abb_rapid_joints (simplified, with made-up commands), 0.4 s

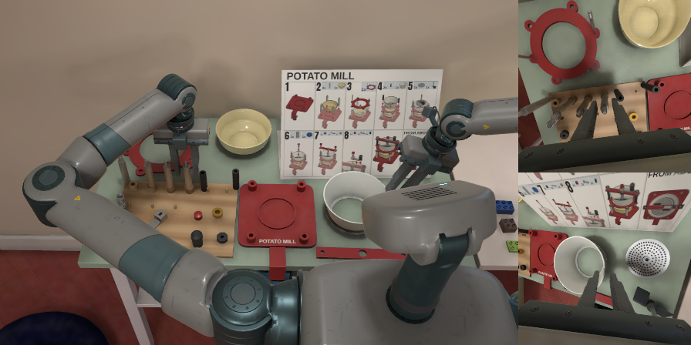R joints 117 37 -125 118 -71 48 -113, 528 -114 109, 0 31 -95, 1 -95 -31, 26. L joints 88 62 -85 102 89 -93 41, 582 415 96, 0 0 -100, 1 -100 0, 34. Torso joints 614. Base. Camera -299 214 1131, 65 1 -76, 3 -100 1
T_ROB_R: MoveAbsJ [116.7,37.2,-125.0,118.0,-70.9,47.9,-113.5], v10, fine, tool0;
T_ROB_R: g_MoveTo 25.7;
T_ROB_L: MoveAbsJ [87.6,62.1,-85.5,101.9,89.3,-92.7,40.5], v10, fine, tool0;
T_ROB_L: g_MoveTo 34.5;
Set_torso [614.5];
Set_base [0.0,0.0,0.0];

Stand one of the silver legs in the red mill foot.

T_ROB_L: MoveAbsJ [87.3,62.1,-85.5,101.7,89.2,-92.5,40.4], v10, fine, tool0;
T_ROB_L: g_MoveTo 8.5;
Set_base [0.2,0.0,0.0];
